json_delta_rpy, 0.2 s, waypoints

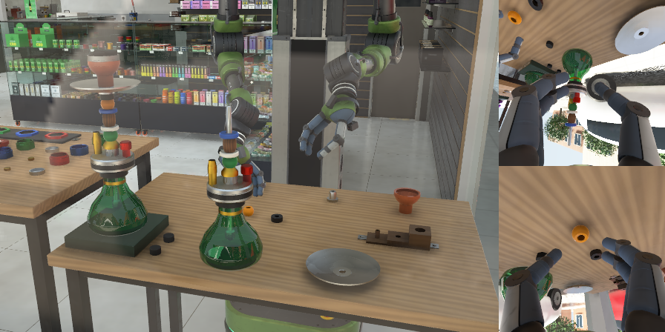R 383 -77 760, 18 37 -91, -83 55 5, 59, tips 0 -39 145, 12 38 147, -12 37 147. L 473 124 931, 49 -41 -77, 64 77 0, 37, tips 0 28 146, 12 -27 147, -12 -26 147. Base. Camera 1652 321 1277, -91 -28 -31, -29 96 0

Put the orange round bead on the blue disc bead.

{"right": {"position": {"x": 0.5, "y": 0.5, "z": -11.2}, "grip": 0.39, "thumb": {"thumb_x": 0.0, "thumb_y": 4.4, "thumb_z": 0.0}, "index": {"index_x": 0.0, "index_y": -4.5, "index_z": 0.0}, "middle": {"middle_x": 0.0, "middle_y": -4.5, "middle_z": 0.0}}, "left": {"position": {"x": -0.1, "y": -0.1, "z": 0.1}, "thumb": {"thumb_x": 0.0, "thumb_y": 0.1, "thumb_z": 0.0}, "index": {"index_x": 0.0, "index_y": -0.1, "index_z": -0.1}, "middle": {"middle_x": 0.0, "middle_y": 0.5, "middle_z": -0.1}}}
